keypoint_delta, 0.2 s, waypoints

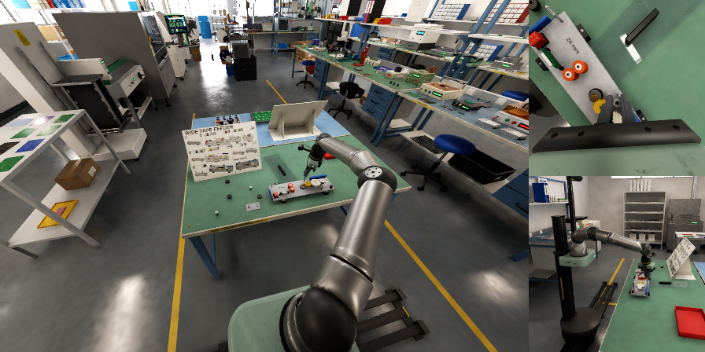R 235 679 725, -20 98 6, 28 0 96, 13. Base. Camera 1566, 0 70 72, 100 0 0

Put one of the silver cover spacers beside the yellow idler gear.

R500501500504501512496501488 B500500500
